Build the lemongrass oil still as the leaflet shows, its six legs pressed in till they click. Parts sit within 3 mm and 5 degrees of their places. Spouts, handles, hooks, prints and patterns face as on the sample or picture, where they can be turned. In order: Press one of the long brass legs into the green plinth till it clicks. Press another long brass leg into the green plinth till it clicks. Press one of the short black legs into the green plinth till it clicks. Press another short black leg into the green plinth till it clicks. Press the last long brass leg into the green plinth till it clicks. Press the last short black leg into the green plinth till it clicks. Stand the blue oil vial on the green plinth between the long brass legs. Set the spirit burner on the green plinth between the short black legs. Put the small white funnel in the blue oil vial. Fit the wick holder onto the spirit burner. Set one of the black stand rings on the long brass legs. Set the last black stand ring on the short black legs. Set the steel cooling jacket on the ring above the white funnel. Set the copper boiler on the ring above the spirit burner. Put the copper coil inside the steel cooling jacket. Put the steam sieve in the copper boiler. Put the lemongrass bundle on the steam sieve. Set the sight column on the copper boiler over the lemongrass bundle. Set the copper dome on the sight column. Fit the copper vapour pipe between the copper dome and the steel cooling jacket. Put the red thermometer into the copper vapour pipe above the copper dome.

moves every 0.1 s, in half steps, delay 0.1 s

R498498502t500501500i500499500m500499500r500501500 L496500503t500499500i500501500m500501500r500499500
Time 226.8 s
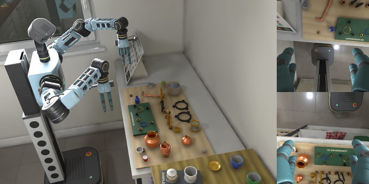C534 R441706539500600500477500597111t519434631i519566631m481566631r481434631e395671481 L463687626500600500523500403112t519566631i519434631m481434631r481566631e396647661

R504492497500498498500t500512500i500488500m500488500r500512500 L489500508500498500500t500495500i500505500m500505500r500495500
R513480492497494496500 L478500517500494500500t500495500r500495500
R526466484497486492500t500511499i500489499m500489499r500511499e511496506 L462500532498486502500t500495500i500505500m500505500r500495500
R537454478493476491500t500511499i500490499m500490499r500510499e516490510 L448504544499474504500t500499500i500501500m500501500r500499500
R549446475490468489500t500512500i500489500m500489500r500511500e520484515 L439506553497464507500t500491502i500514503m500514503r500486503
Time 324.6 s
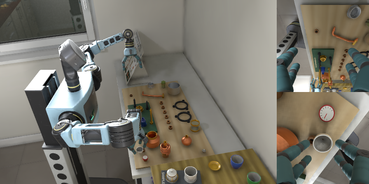C534 R479759504499600500423500437049t519467631i519532631m481533631r481467631e471669436 L472716645505594466599500515099t519558631i519442632m481442631r481558631e398683641

hold
hold
Rt500507500i500495500
hold
Rt500506500i500495500
Ri500495500
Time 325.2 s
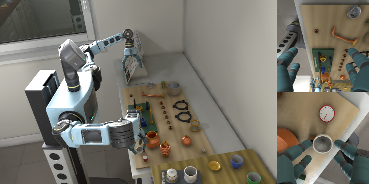C534 R479760503500600501423500437041t519472631i519530632m481533631r481467631e471669435 L472716645505594466599500515099t519558631i519442632m481442631r481558631e398683641

hold
hold
Rt500501500i500496499
Rt500502500i500495499
Rt500502499i500494499
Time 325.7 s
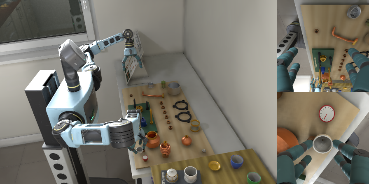C534 R479760503500600501423500437035t519474631i519526631m481533631r481467631e471669435 L472716645505594466599500515099t519558631i519442632m481442631r481558631e398683641

Rt500503499
Rt500504499
Rt500505499
hold
hold
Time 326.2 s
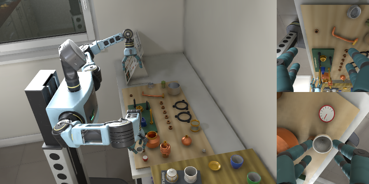C534 R479760503500600501423500437034t519475631i519525632m481533631r481467631e471669435 L472716645505594466599500515099t519558631i519442632m481442631r481558631e398683641

R497484501
R498468506
R500442523
R502420545
R506404570
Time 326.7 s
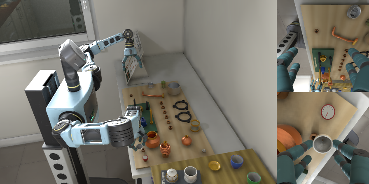C534 R479754505500600501423500437034t519475631i519525632m481533631r481467631e471667436 L472716645505594466599500515099t519558631i519442632m481442631r481558631e398683641

R506394587
R506394599e502458581
R506396608e501464591
R507402615
R507412621
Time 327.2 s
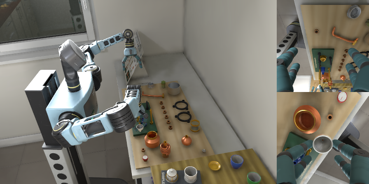C534 R481734524500600500423500437034t519475631i519525632m481533631r481467631e471660448 L472716645505594466599500515099t519558631i519442632m481442631r481558631e398684641

R508432625
R507456627
R506492614
R505528597
R503566571
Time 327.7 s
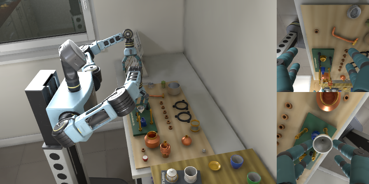C534 R483724548499600500423499437034t519475631i519525632m481533631r481467631e470659471 L472716645505594466599500515099t519558631i519442632m481442631r481558631e398684641

R503588547
R502588526
R502572513
R499546504
R498524499
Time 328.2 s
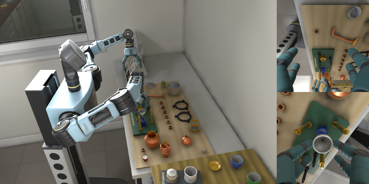C534 R484738557499600500423499437034t519475631i519525632m481533631r481467631e470667482 L472716645505594466599500515099t519558631i519442632m481442631r481558631e398684641

hold
hold
hold
hold
R499506497
R501512498499500502500
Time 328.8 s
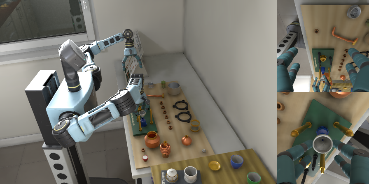C534 R484741557500600501423500437034t519475631i519525632m481533631r481467631e470669483 L472716645505594466599500515099t519558631i519442632m481442631r481558631e398684641

R501514498
R500514500
R498514499
R498514499
R499514497
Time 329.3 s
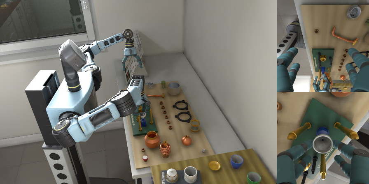C534 R484744557498600500423499437034t519475631i519525632m481533631r481467631e471670483 L472716645505594466599500515099t519558631i519442632m481442631r481558631e398684641

R499512497
R497508497
R497504497
hold
hold
Rt500499500i500499499
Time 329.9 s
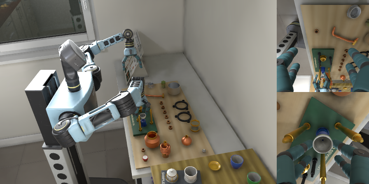C534 R484746557499600500423499437035t519474631i519526631m481533631r481467631e471671484 L472716645505594466599500515099t519558631i519442632m481442631r481558631e398684641

Rt500499500i500499500
Ri500501500m500501500r500499500
Rt500498500i500503500m500504500r500496500
Rt500495500i500505500m500506500r500494500
Rt500492500i500510500m500504500r500496500
Ri500507500m500499500r500501500
Rm500498500r500502500
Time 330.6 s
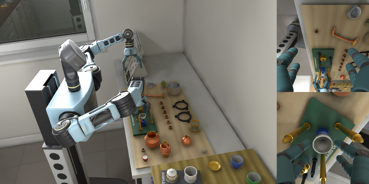C534 R484746557499600500423499437048t519467631i519532632m481537631r481463631e471671484 L472716645505594466599500515099t519558631i519442632m481442631r481558631e398684641

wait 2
R498496499
R498484499
R498466499
R499434497
R499408496
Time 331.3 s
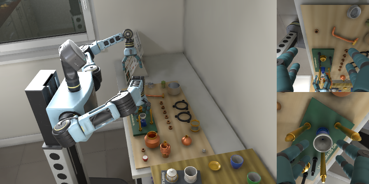C534 R484744557499600500423499437053t519465631i519535632m481535631r481465631e471671483 L472716645505594466599500515099t519558631i519442632m481442631r481558631e398684641

R508394490496498499500
R522396480493492496500
R547414461489486490500
R574436443484480486500
R596462429481478481500
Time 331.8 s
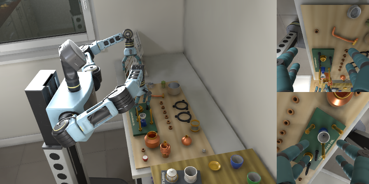C534 R487725554501600497425499434053t519465631i519535632m481535631r481465631e469663481 L471716645505594466599500515099t519558631i519442632m481442631r481558631e398684641

R608482419480476478500
R614500414479474476500
R616514413479472476500
R616526413481472475500
R616534413482472473500
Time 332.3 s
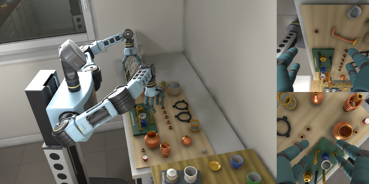C534 R509721539516598486437499422053t519465631i519535632m481535631r481465631e470661476 L472716645505594466599500515099t519558631i519442632m481442631r481558631e398684641

R614540412482472473500
R614544414484472471500e513514468
R612550414484472471500
R611552415487472470500
R609558417487472470500
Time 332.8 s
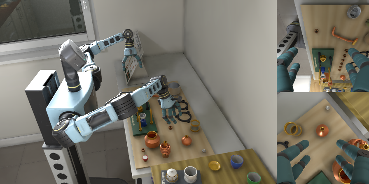C534 R533729522536591480452499412053t519465631i519535632m481535631r481465631e473664470 L472716645505594466599500515099t519558631i519442632m481442631r481558631e398684641

R609562417489472469500
R607566416489472469500
R604570419491472470500
R595574425493472472500e514562467
R584574434494476473500e515576469
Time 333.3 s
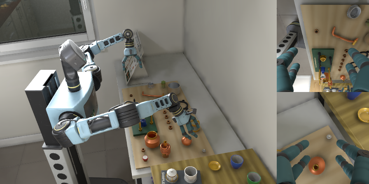C534 R556741506556580481469500405053t519465631i519535632m481535631r481465631e476671463 L472716645505594466599500515099t519558631i519442632m481442631r481558631e398684641

R562566449496482480500e511576474
R541556467498488487500
R521536482
R507518492499496496500
hold
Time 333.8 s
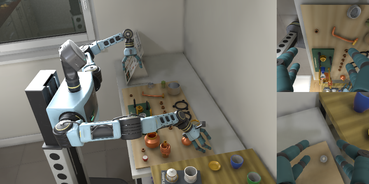C534 R569753497567573486480500402053t519465631i519535632m481535631r481465631e477683458 L472716645505594466599500515099t519558631i519442632m481442631r481558631e398684641

R498502499
hold
R498500499
Rt500506501i500494500m500494500r500506500
R496504499t500501500i500498499m500498499r500502499
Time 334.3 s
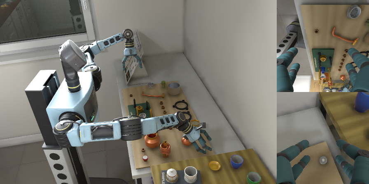C534 R569754497568572487481500402052t519466631i519535632m481535631r481465631e477684458 L472716645505594466599500515099t519558631i519442632m481442631r481558631e398684641

R496510499t500505499i500491498m500492499r500508499
R497514497t500505500i500494500m500495500r500505500
R499518497
R499522497t500504500i500496500m500496500r500504500
R498524499501500498500t500501500i500498500m500498500r500502500
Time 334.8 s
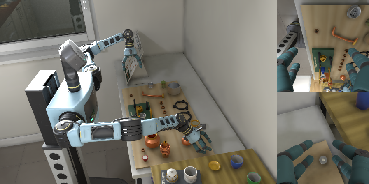C534 R569756496568572487481500402037t519473631i519526631m481528631r481472631e477685458 L472716645505594466599500515099t519558631i519442632m481442631r481558631e398684641

R497524497t500506498i500492498m500492498r500508498
R497520497t500502500i500498500m500497500r500503500
Rt500504499i500495499m500495499r500505499
Rt500498501i500501501m500502501r500499501
Rt500499501i500502501m500501501
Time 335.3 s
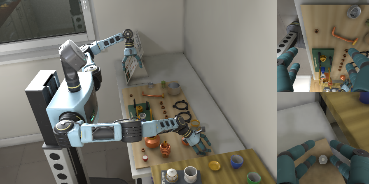C534 R569761496569571487481500402027t519477630i519521630m481522630r481478630e477688459 L472716645505594466599500515099t519558631i519442632m481442631r481558631e398684641

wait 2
Rm500497501r500503501
hold
Rm500497501
Rm500496500r500504500
Rm500495500r500505500
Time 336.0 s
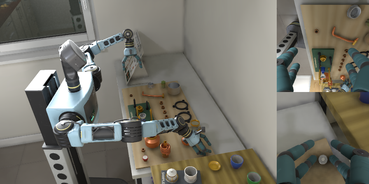C534 R569761496569571487481500402030t519476631i519523631m481521632r481479632e477688459 L472716645505594466599500515099t519558631i519442632m481442631r481558631e398684641

Rm500495500
Rm500495499r500505499
Rr500503499
Rm500495498r500505499
Rm500494498r500506498
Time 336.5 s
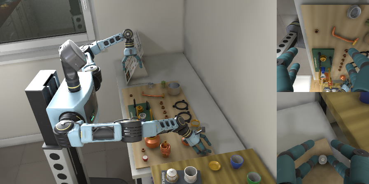C534 R569761496569571487481500402031t519476631i519523631m481516632r481484632e477688459 L472716645505594466599500515099t519558631i519442632m481442631r481558631e398684641

Rm500493498r500507498
hold
hold
R496486499
R492470504500498500500
